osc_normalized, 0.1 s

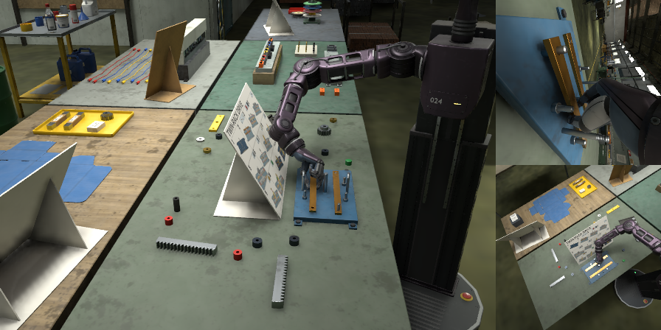R 468 -282 30, 52 30 -80, -42 91 6, 6, tips 13 26 104, 14 51 105, 5 38 53, -8 36 47, -18 35 42. Base. Camera 1594 204 739, -75 -48 -46, -53 85 -2

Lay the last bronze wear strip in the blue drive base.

[-0.001, -0.003, -0.009, 0.000, 0.000, 0.000, 1.00, 0.000, 0.000, 0.000, 0.000, 0.000, 0.000, 0.000, 0.000, 0.000, 0.000, 0.000, 0.000, 0.000, 0.000, 0.000, 0.000, 0.000, 0.000]
